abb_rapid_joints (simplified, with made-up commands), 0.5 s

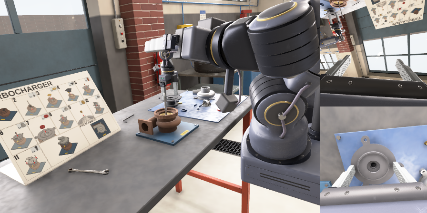R joints 11 69 49 49 116 -86 27, 647 -160 60, 0 0 -100, 0 -100 0, 92. L joints 23 -40 -50 124 51 80 52, 213 385 351, 94 -34 -7, 35 90 27, 110. Torso joints 516. Base. Camera -55 775 394, 61 -73 -32, -78 -61 -10
T_ROB_R: MoveAbsJ [11.4,68.7,49.1,48.9,115.6,-86.0,26.9], v10, fine, tool0;
T_ROB_R: g_MoveTo 92.0;
T_ROB_L: MoveAbsJ [23.4,-39.7,-49.7,123.5,50.8,80.1,52.4], v10, fine, tool0;
T_ROB_L: g_MoveTo 110.0;
Set_torso [516.4];
Set_base [0.0,0.0,0.0];

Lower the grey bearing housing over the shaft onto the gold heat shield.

T_ROB_R: MoveAbsJ [11.5,68.7,49.0,49.1,115.5,-85.9,27.0], v10, fine, tool0;
T_ROB_R: g_MoveTo 60.0;
T_ROB_L: MoveAbsJ [23.4,-39.7,-49.7,123.5,50.8,80.0,52.4], v10, fine, tool0;
Set_base [0.0,-0.1,0.0];
